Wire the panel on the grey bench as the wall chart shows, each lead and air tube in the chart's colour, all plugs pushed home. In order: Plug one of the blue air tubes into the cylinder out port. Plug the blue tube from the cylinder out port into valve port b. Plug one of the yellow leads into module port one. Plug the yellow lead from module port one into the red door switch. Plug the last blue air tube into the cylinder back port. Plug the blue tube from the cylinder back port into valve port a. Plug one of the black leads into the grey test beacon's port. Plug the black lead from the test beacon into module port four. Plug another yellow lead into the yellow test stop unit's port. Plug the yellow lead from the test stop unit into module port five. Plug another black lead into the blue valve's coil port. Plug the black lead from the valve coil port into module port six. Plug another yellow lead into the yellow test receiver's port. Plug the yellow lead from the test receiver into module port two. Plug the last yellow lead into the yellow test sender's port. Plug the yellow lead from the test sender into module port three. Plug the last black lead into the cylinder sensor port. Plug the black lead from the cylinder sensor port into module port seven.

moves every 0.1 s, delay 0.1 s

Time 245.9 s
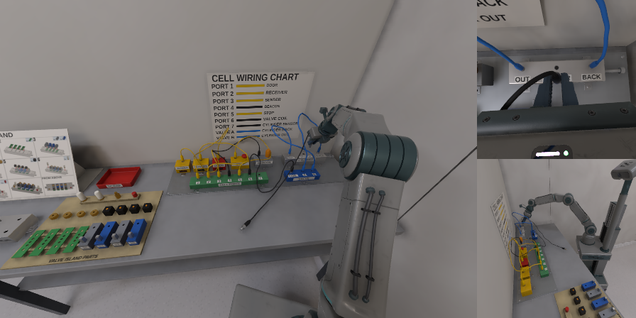C538 R594609430495583555599497513013e566547315 E514537

R498526516
R499519510
R499512505
hold
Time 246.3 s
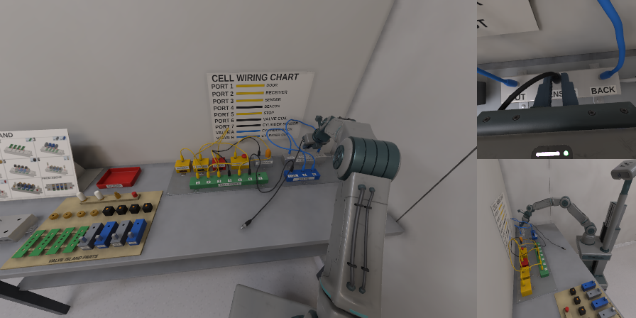C538 R593620437494581558600500509013e568553321 E514537

hold
hold
hold
hold
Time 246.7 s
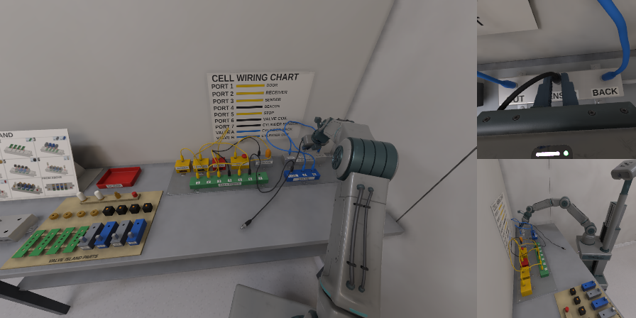C538 R593621437495581558600500509013e568553322 E514537

hold
hold
hold
hold
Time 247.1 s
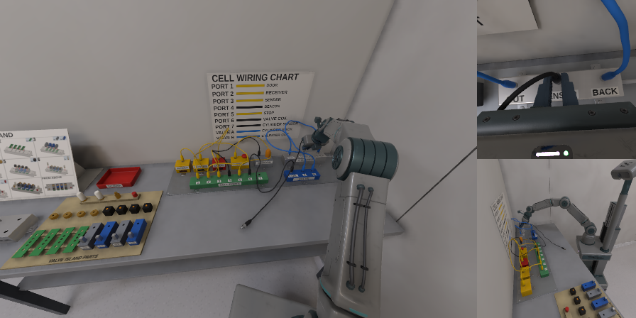C538 R593621437495581558600500509013e568553322 E514537

hold
hold
R501502500
R501504499
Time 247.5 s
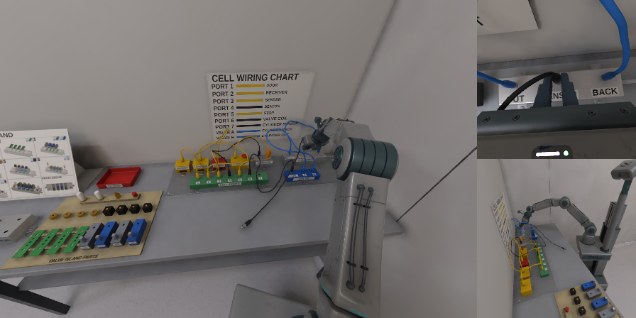C538 R593621437495581558600500509013e568553322 E514537

R501506499
R501505499
R501506500
R500506500
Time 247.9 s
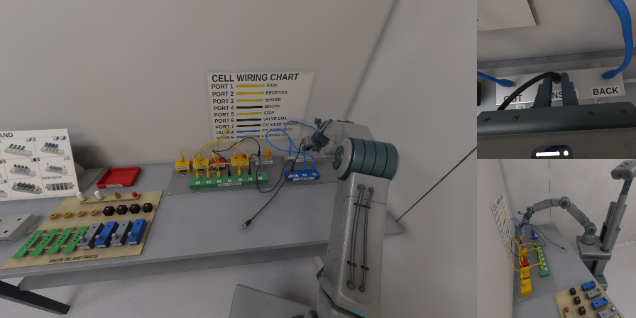C538 R593623437495581558600500509013e569553322 E514537

R500507500
R500506500
R501507500
R500508500
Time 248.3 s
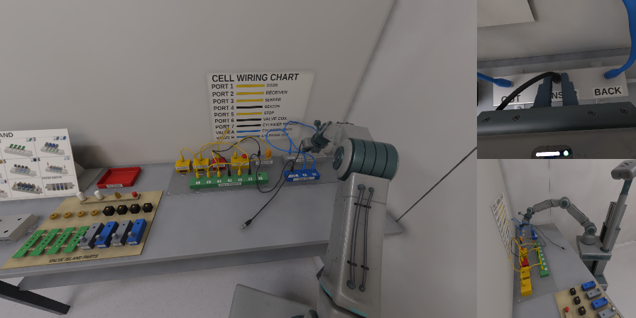C538 R593625437494581559600500509013e569554322 E514537

R500510500
R500510500
R500512500499500500500
R501514500
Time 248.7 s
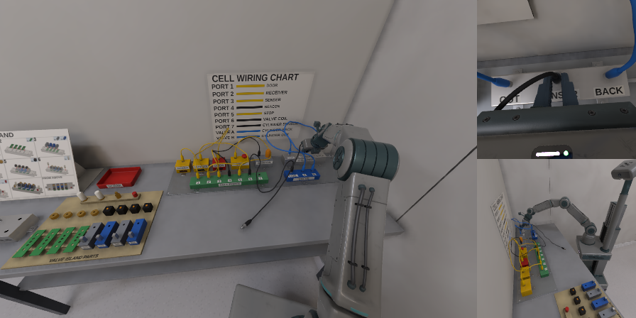C537 R593626437495580560600500509013e570554323 E514537

R501516500
R501515500
R500517500
R500519500
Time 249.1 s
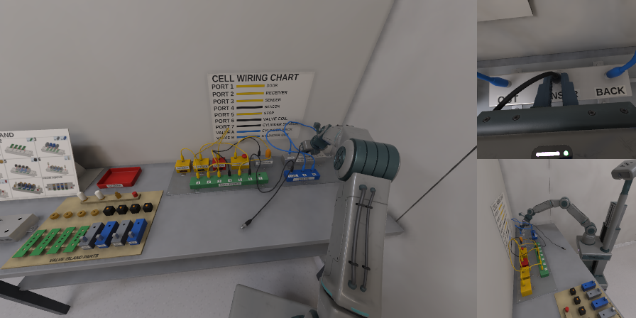C537 R593627438495580560600500509013e570554323 E514537

R501502501499500500500
R501502501498500500500
hold
hold
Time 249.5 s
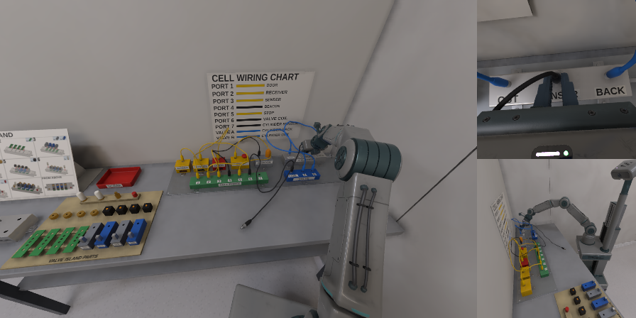C538 R593627437494580560600500509013e570554322 E514537

hold
hold
R500501500499500500500
R500499500
hold
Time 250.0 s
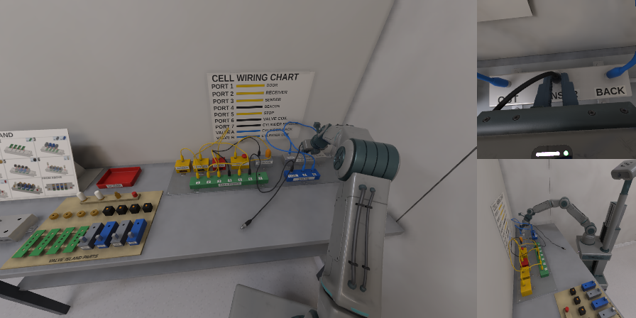C538 R593627437494580559600500509013e570554322 E514537

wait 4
R500498499
hold
hold
R500499500
hold
hold
hold
R500500500
hold
hold
hold
R500500500500500500510
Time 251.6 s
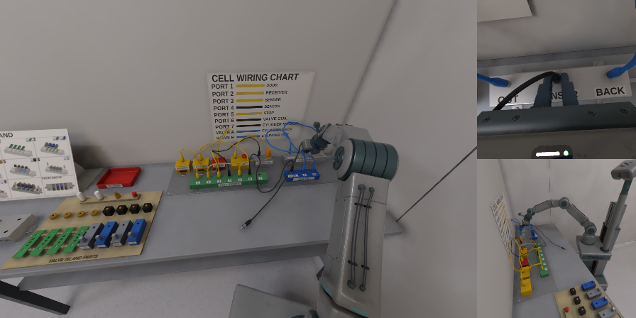C538 R593627437494581559600500509013e570554322 E514537

R500500500500500500509
R500499499
R500494496
R501487491
